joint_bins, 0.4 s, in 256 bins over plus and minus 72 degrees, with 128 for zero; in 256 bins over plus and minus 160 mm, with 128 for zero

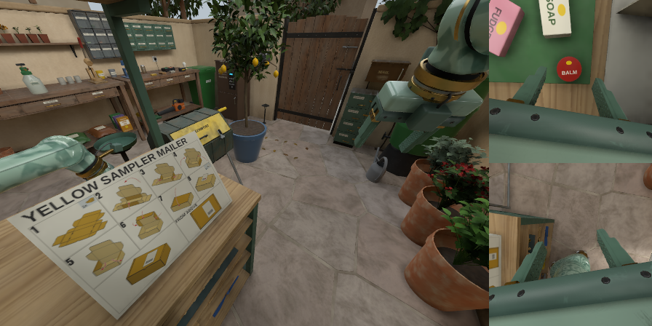R joints 135 58 -96 112 141 -121 108, 474 -290 339, 31 -7 -95, -23 -97 0, 76. L joints 90 65 -87 81 119 -76 -10, 578 403 92, 27 -26 -92, -70 -71 0, 69. Torso joints 284. Base. Head 0 37. Camera 175 0 513, 80 0 -60, 0 -100 0

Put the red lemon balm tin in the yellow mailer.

128 128 128 128 128 128 128 177 122 124 128 124 125 135 124 156 128 128 128 128 128 128
